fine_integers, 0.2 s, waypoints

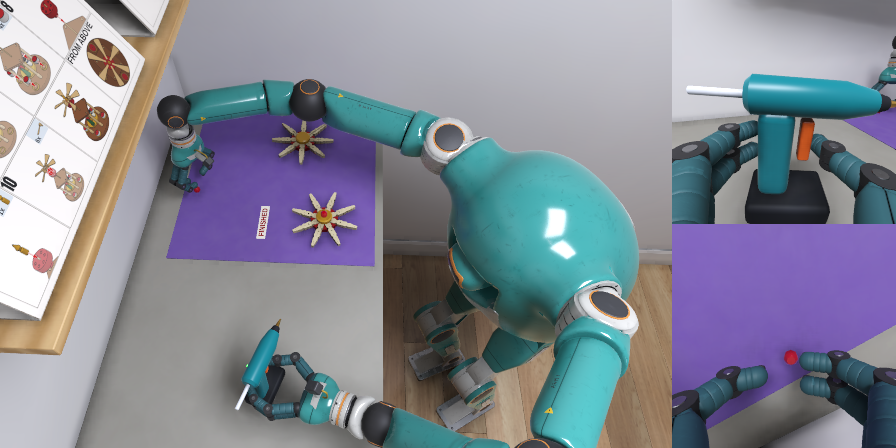R 598 -552 39, 1 -1 -100, 85 52 0, 26, tips 0 -23 129, 12 21 130, -12 21 130. L 630 28 116, 67 -74 -8, -74 -67 -1, 46, tips 0 33 146, 12 -30 147, -12 -31 146. Base. Camera 633 372 1067, -24 -52 -82, -90 43 -1
59789,-55204,3944,15352,27300,-55,2646,0,-2252,12932,1152,2098,13049,-1151,2109,13039,63012,2757,11596,18096,-8146,16762,4601,0,3253,14589,1151,-3032,14682,-1152,-3084,14646,0,0,0

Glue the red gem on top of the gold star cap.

60299,-55136,3856,15357,27299,-48,2688,0,-2230,12927,1152,2089,13075,-1151,2097,13065,62990,2761,11649,18085,-8142,16764,3067,0,2705,14490,1152,-2546,14642,-1152,-2654,14556,-3,-4,0
